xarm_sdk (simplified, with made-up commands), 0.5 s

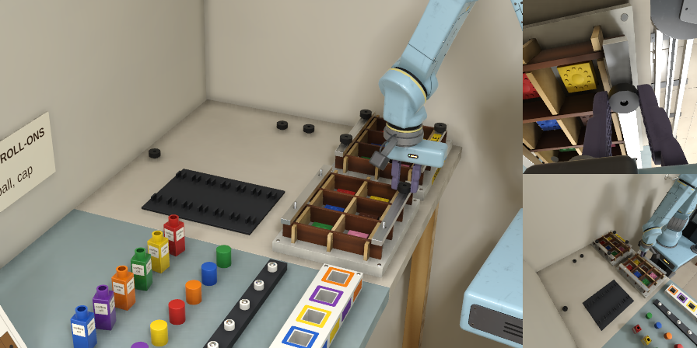R 373 46 80, 0 0 -100, -99 -17 0, 23. Camera -123 1366 855, 45 -75 -48, -86 -52 1
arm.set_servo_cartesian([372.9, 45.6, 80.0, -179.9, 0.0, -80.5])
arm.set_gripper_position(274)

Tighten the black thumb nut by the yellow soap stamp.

arm.set_servo_cartesian([367.2, 35.2, 77.9, -179.9, 0.0, -148.5])
arm.set_gripper_position(4)
